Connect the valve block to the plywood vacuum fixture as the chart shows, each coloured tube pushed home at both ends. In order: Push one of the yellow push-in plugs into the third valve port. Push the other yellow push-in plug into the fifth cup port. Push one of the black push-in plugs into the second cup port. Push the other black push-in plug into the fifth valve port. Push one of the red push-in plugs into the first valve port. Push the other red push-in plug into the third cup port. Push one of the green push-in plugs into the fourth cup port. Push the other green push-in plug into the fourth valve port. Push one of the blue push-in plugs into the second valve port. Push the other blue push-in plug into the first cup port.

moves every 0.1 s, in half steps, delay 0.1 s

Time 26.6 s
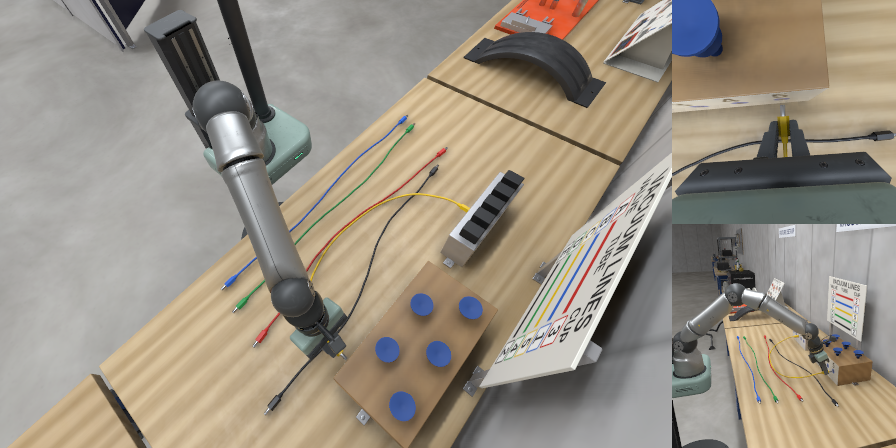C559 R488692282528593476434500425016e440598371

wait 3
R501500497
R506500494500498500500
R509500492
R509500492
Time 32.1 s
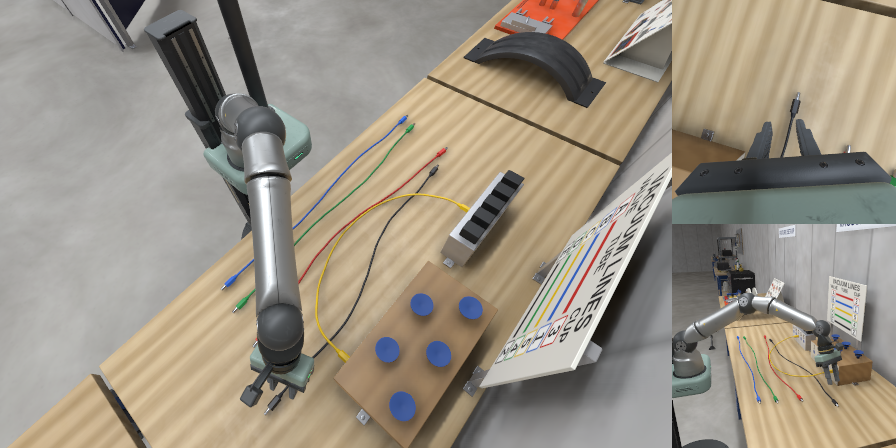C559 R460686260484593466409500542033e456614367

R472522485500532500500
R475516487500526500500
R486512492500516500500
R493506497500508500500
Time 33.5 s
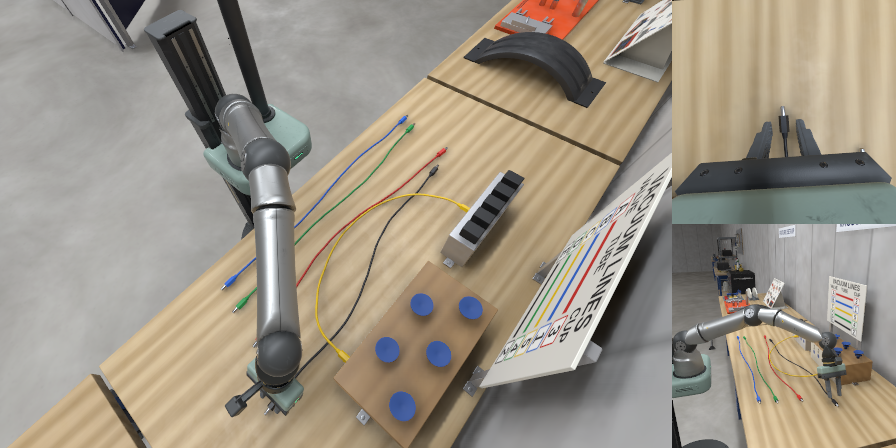C559 R453699256476593471422500563033e456626361

R500524500
R500510500
R500504500
hold
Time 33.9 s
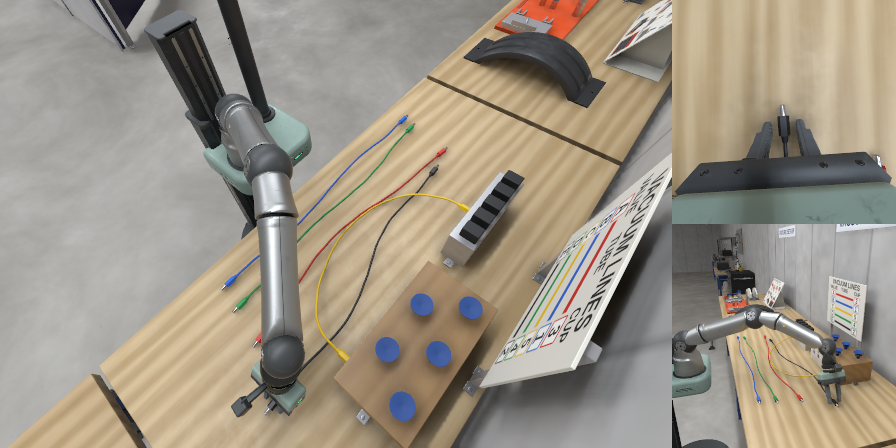C559 R453703256476593471422500563033e456627360

R500500500500500500466
hold
hold
hold
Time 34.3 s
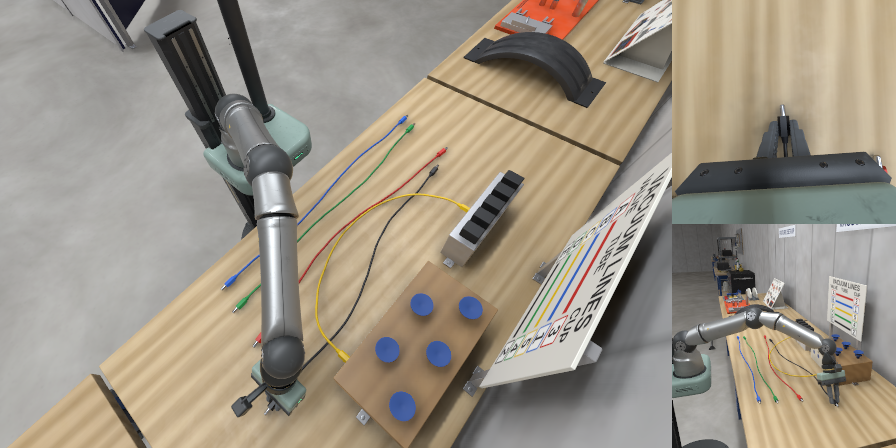C559 R453704256476593471422500563016e456627360

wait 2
R501492502
R502482503500498500500
R508462509500492500500
R516446514500482500500
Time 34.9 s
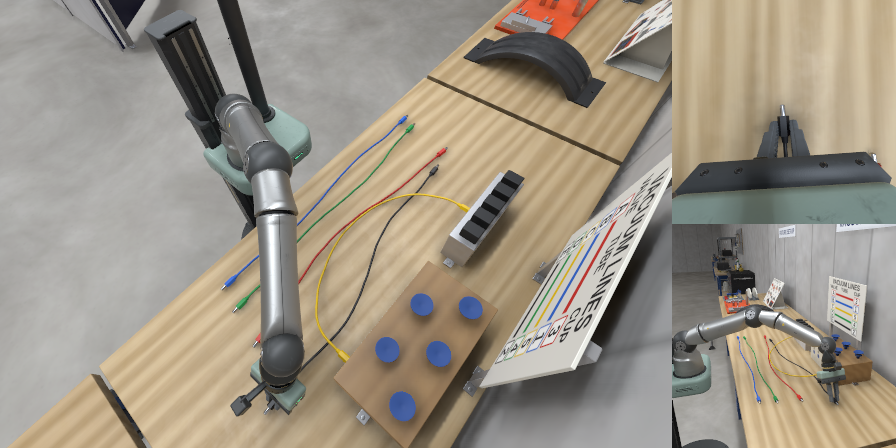C559 R454701257477593470422500562016e456626361

R525438524500474500500
R533442534500468500500
R542456544501462502500
R547474551501462502500
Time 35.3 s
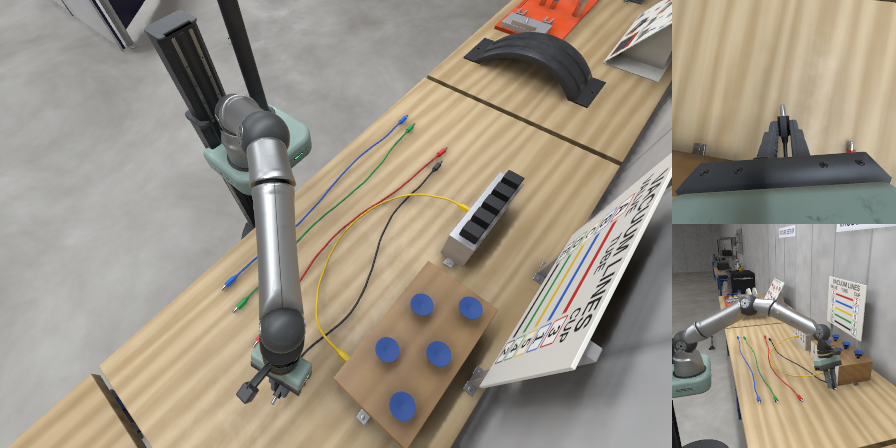C559 R461687264485592465408500540016e457609371

R554488556502462499500
R557496561502462499500
R557500564500462500500
R557500564500462500500
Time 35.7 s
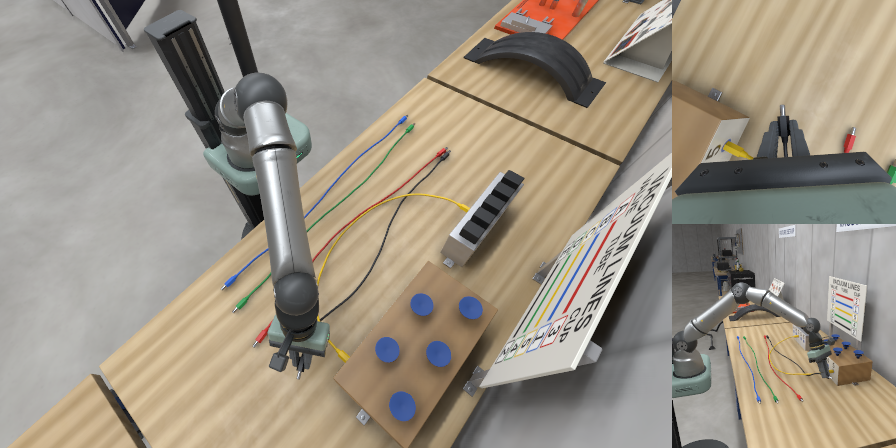C559 R474686277496592462401500511016e457597381

R557498564502464499500
R558500562502464499500
R558500562500462500500
R557500564500462500500
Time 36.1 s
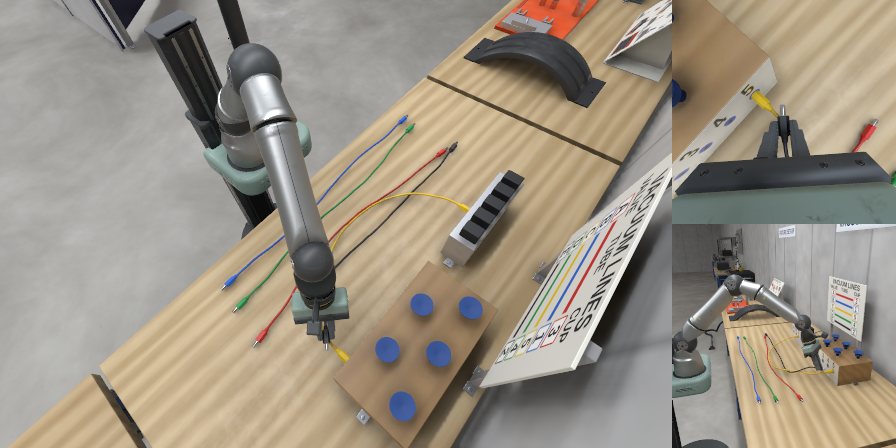C559 R485686290505593462401500486016e455591387

R557500564502462499500
R557500564502462499500
R557500564500462500500
R557500564500462500500
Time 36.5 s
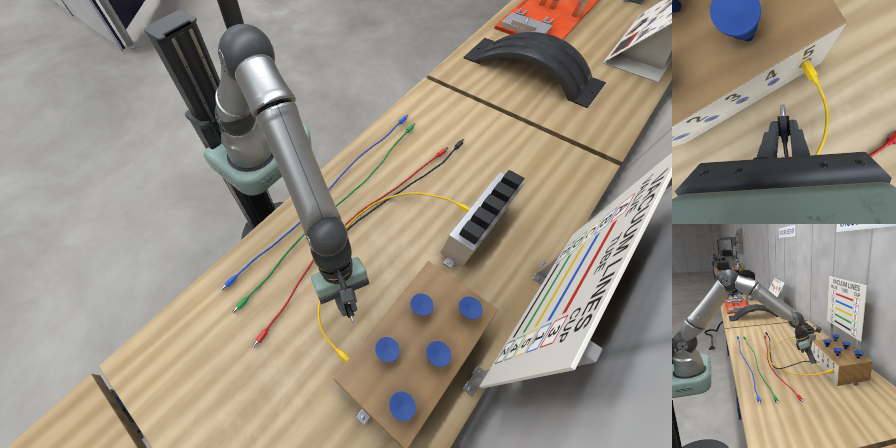C559 R497686304516593466409500457016e452585393

R556504559501464502500
R556508552500464500500
R556518533502468499500
R550526511502472499500
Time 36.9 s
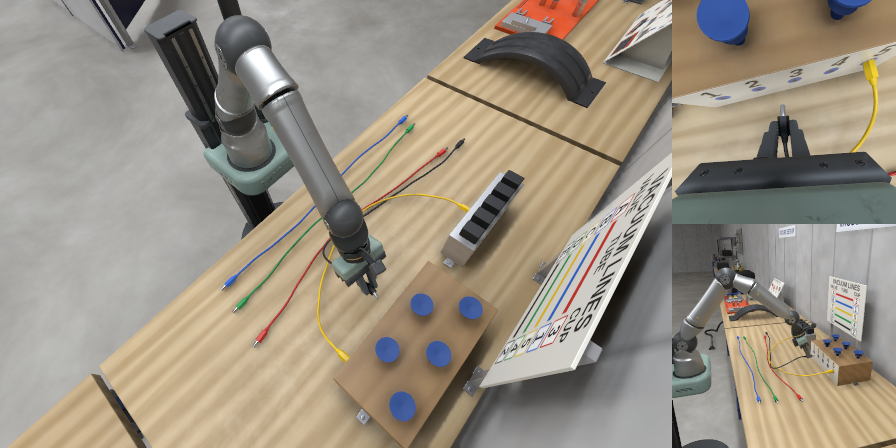C559 R510687316525592471425499434016e451583395

R538524497502480499500
R526516493500490500500
R515508493
R505502497
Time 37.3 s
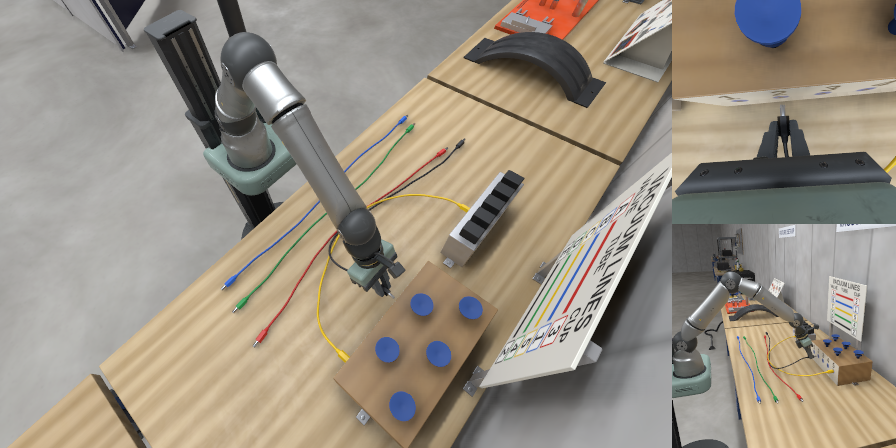C559 R518692316528593475434500425016e454588390

R502498499499500498500
hold
hold
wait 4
R501500497
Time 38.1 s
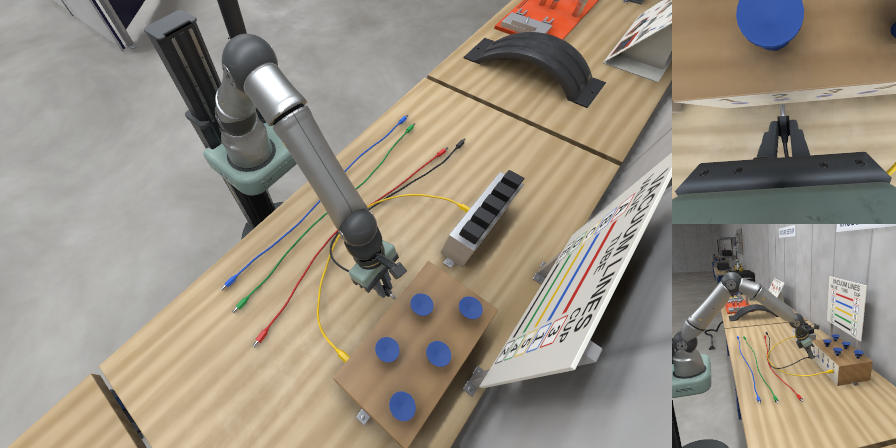C559 R518692316529592475434500425016e454588389

R504500495500498500500
R507500493
R507500493
R507500493
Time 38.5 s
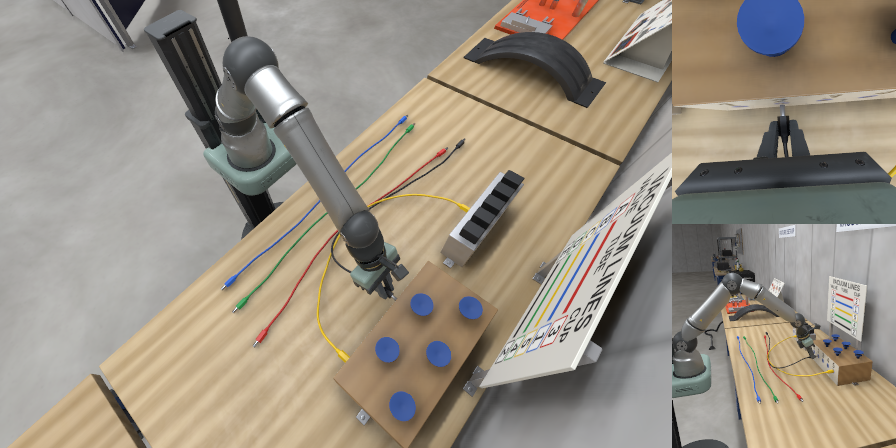C559 R519692315529592475435500424016e454589389

R509500492
R509500492
R509500492
R510500489
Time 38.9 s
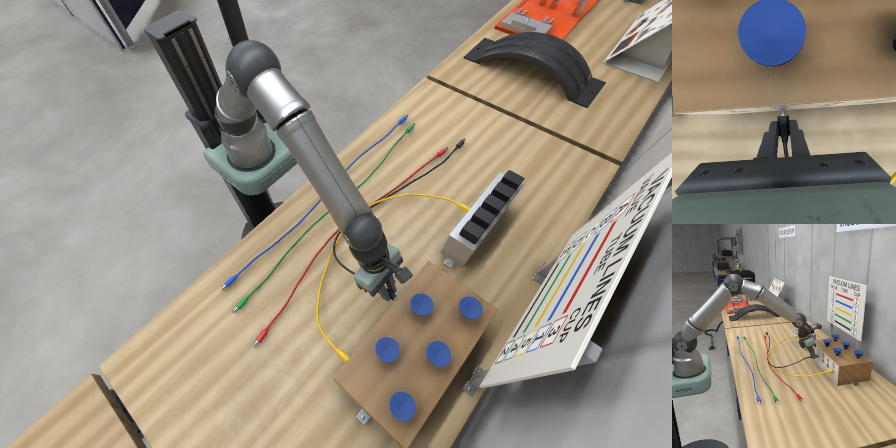C559 R521692314529593476435500424016e455590388

R510500489
R511500488
R513500487
R513500487
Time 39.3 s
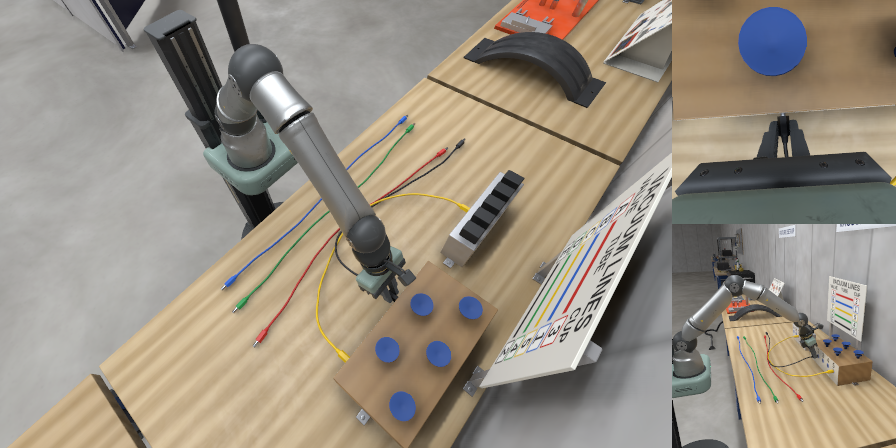C559 R522692312528593476435500424016e456591387

hold
hold
R502500496
R497500502
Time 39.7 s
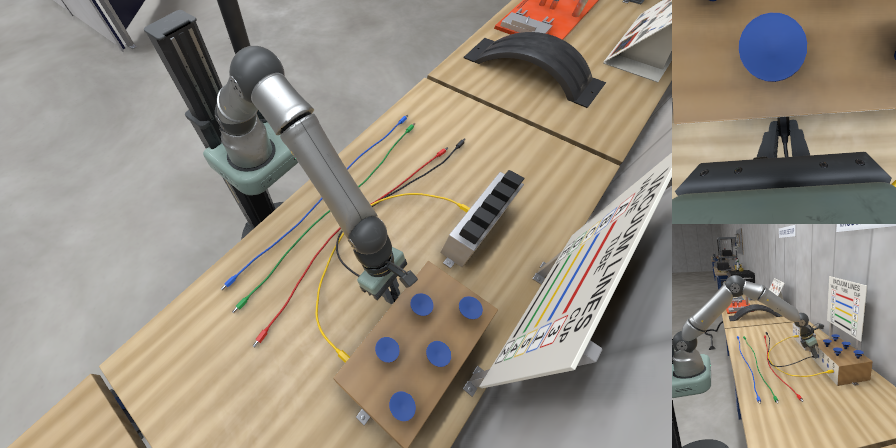C559 R523692312528593476435500424015e457592386

hold
hold
R500500500500500500500
hold
hold
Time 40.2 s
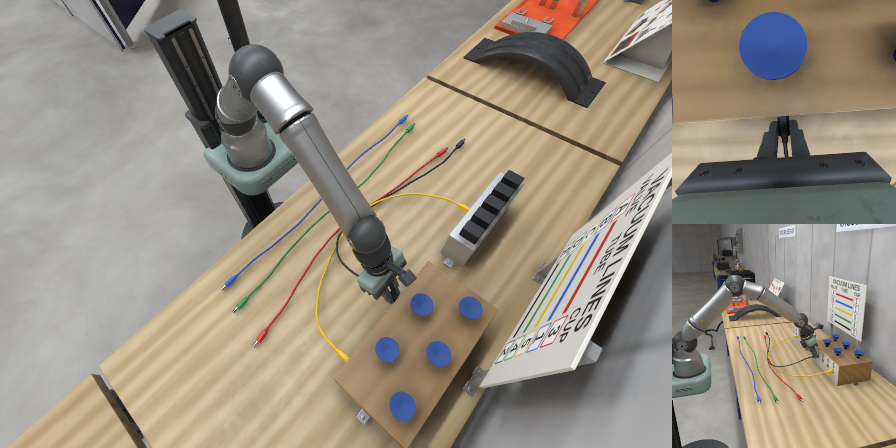C559 R523692312529592475435500424015e456591387

hold
R498500501500500500518
hold
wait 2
R500498500
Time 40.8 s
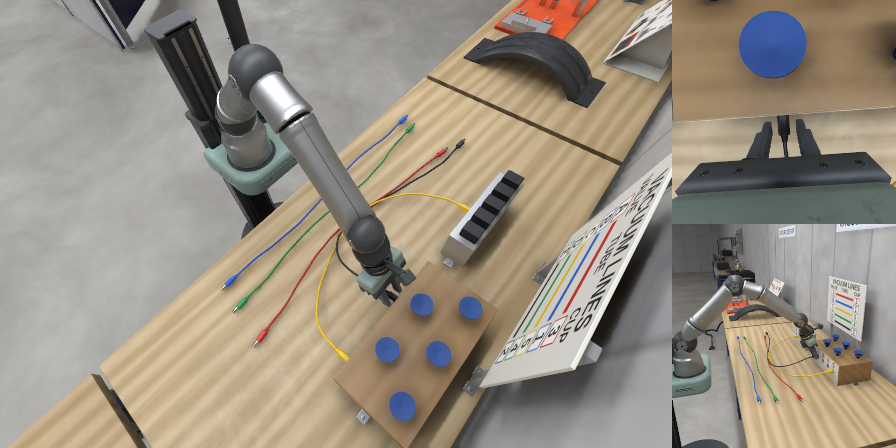C559 R522692312529592475435500424033e456591387

R498492504
R493482511501498502500
R491470531501492502500
R494460554500484500500
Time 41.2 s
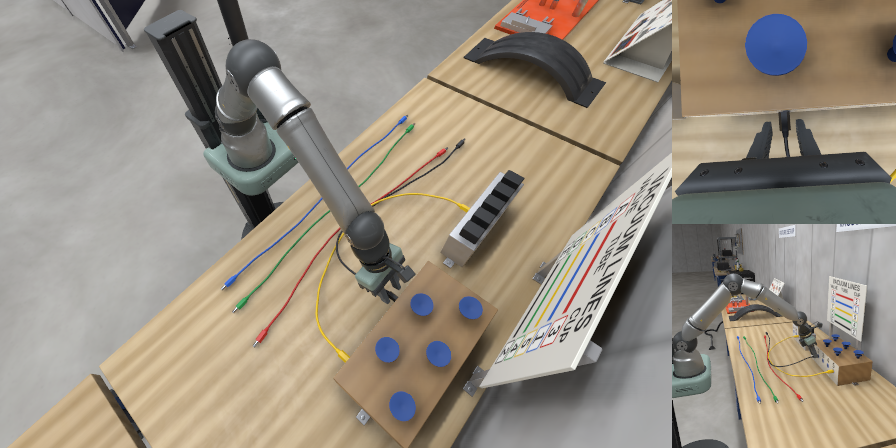C559 R521689314529593476436500423033e455590388

R509464575500476500500
R527478587500472500500
R544492595500468500500
R553498599501466502500
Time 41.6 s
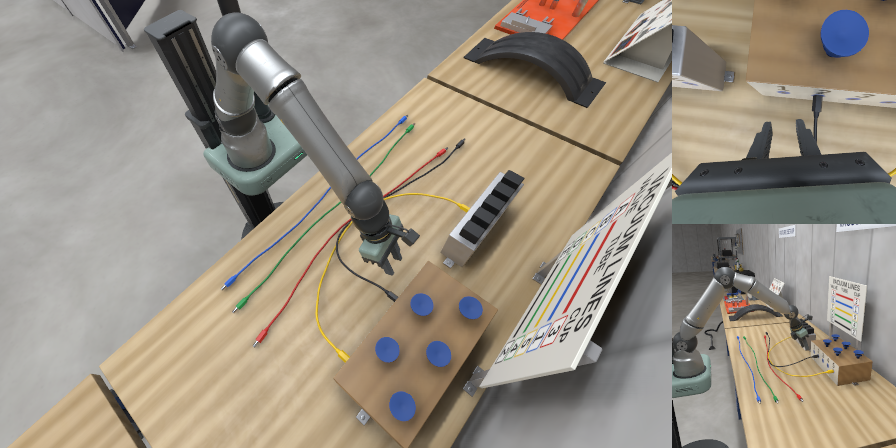C559 R525682331533592481451500413033e450582396

R558502598501466502500
R559504597500466500500
R559502597502466499500
R559502597502468499500
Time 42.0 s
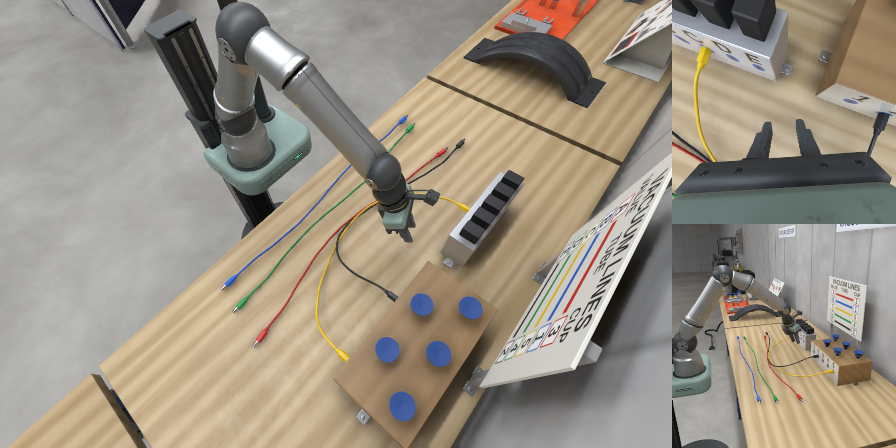C559 R538683353537593490476499403033e452580401

R558502598500468500500
R558502598500466500500
R558502598500466500500
R557504597500466500500
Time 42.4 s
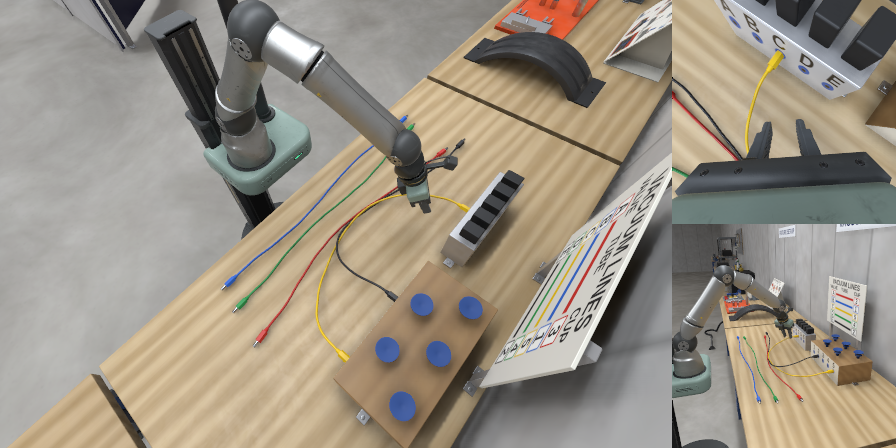C559 R550683375538593500501500400033e456581404

R558502598500466500500
R557502597502468499500
R555502598501468502500
R557502597500466500500
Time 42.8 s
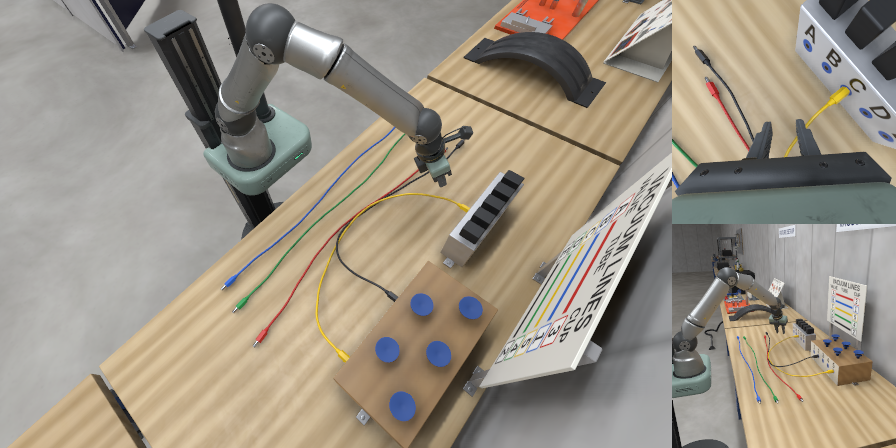C559 R564684400536593511530500405033e466585407

R558502598500466500500
R557502597500468500500
R555502598502468499500
R554504596502466499500
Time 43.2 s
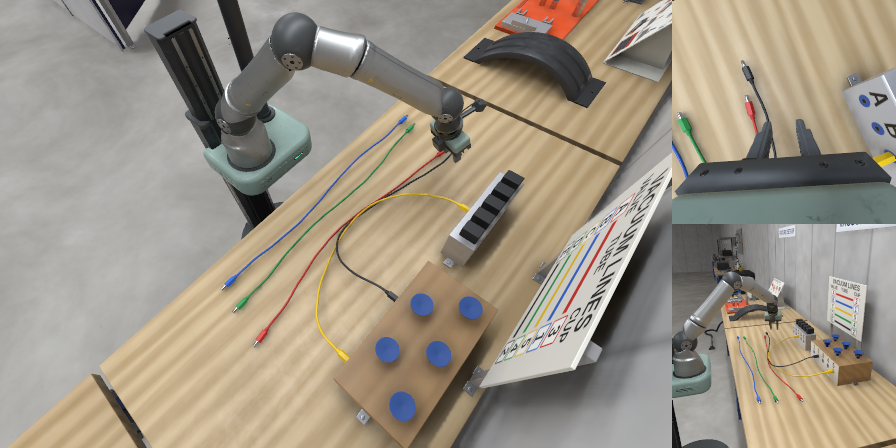C559 R576684419532593519551500414033e473590409

R552508590500468500500
R548516583500472500500
R536524567500478500500
R525528551499482498500
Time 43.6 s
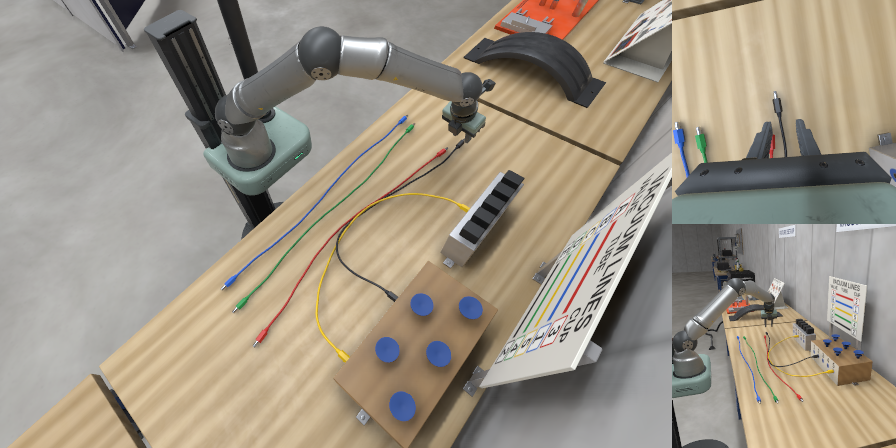C559 R586687439526593526569500428033e485600414

R516522533501488497500
R508512516502494499500
R503504505
hold
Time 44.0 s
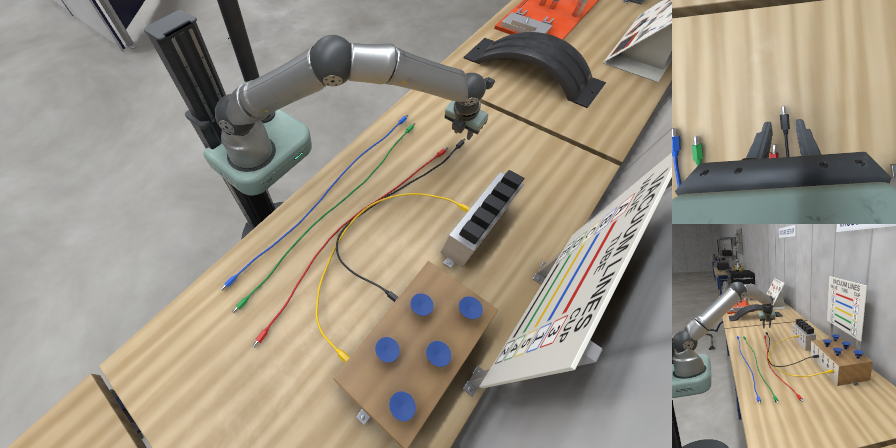C559 R589691445525593528575500434033e490605416

hold
hold
hold
R500516500
R502532499
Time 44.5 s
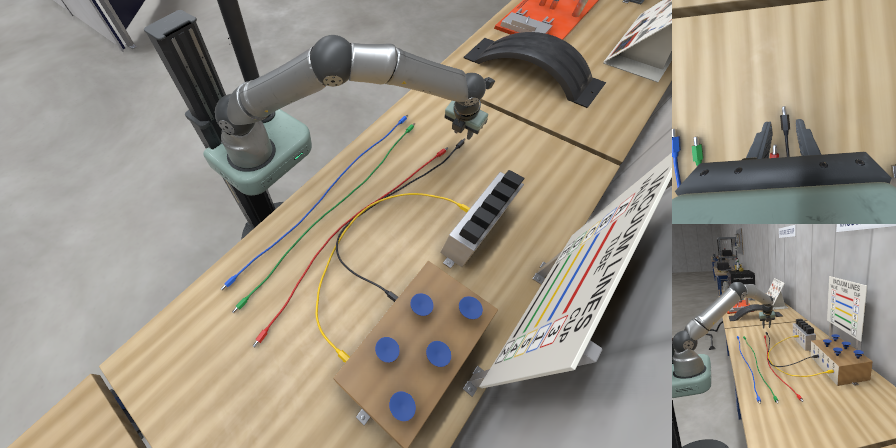C559 R589691445525593528575500433033e490606416

R502548499
R500552500
R500540500500498500500
R500524500
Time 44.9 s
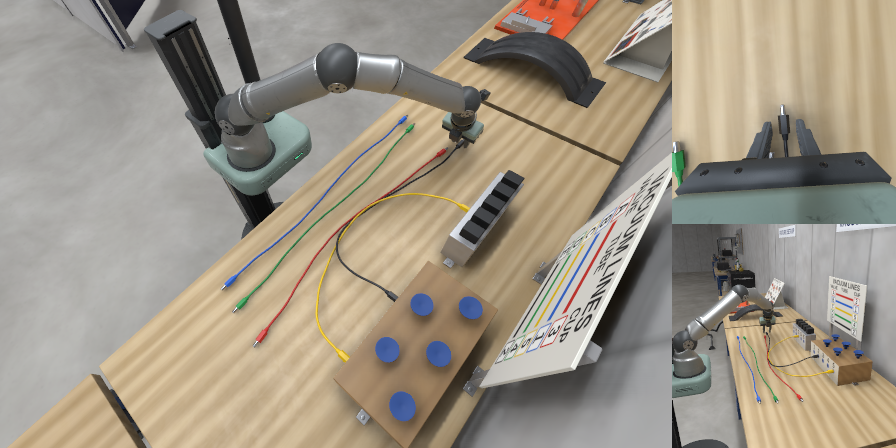C559 R589702445525593528575500434033e493610416

R500510500
hold
hold
R500500500500500500466
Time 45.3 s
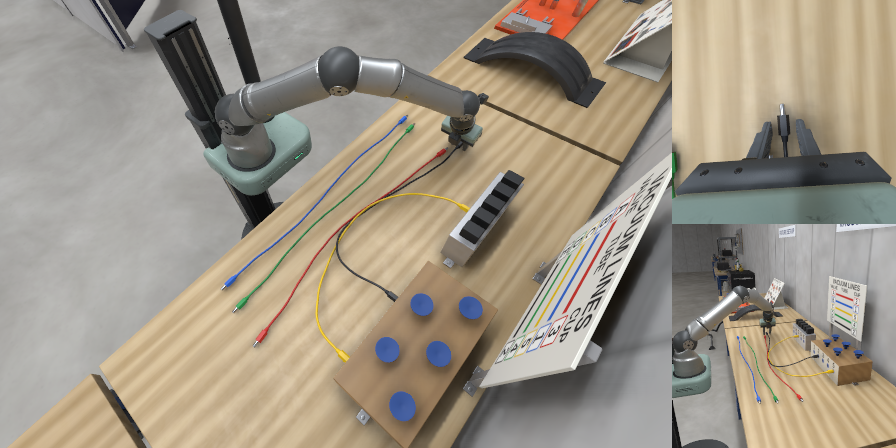C559 R589704445525593528575500434033e494611415

hold
hold
hold
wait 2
R499488498500502500500
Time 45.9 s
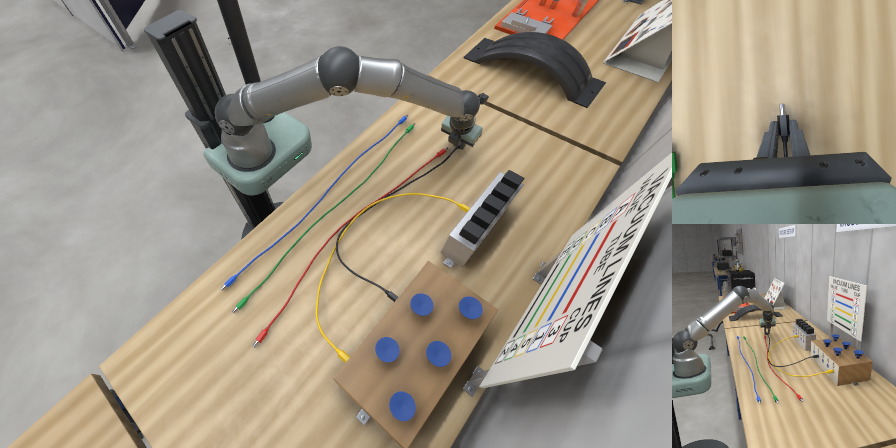C559 R589704445525593528575500434015e494611415

R498474497500506500500
R493454485500512500500
R488442474500520500500
R483438461500530500500
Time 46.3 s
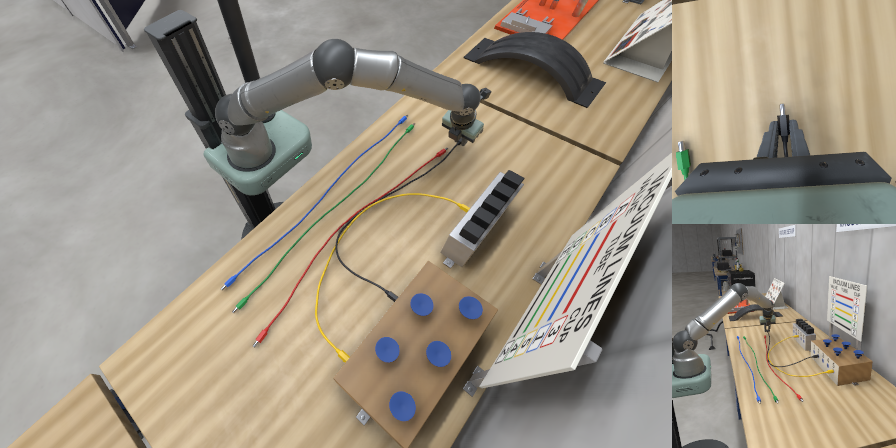C559 R588696443527593526570500429015e491607416

R479446452498536501500
R473464442498536501500
R467482433500536500500
R466494427500538500500
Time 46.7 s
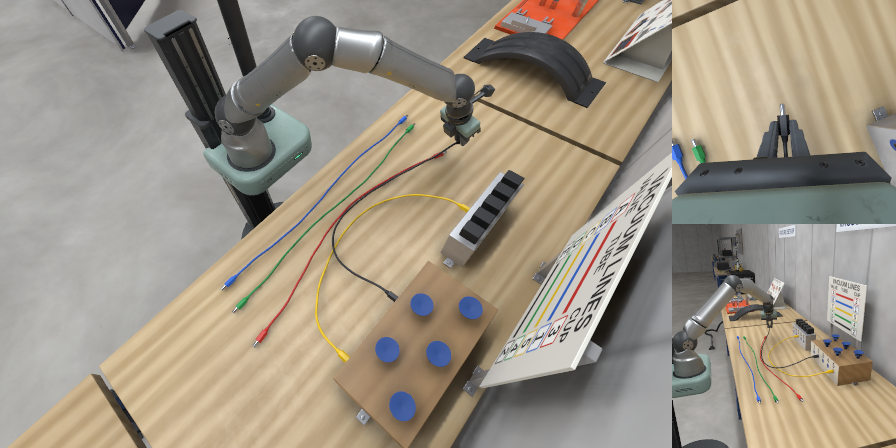C559 R582686429534593517545500411015e480594416

R464498424500538500500
R464500424500538500500
R462500422501538502500
R461500423499538503500
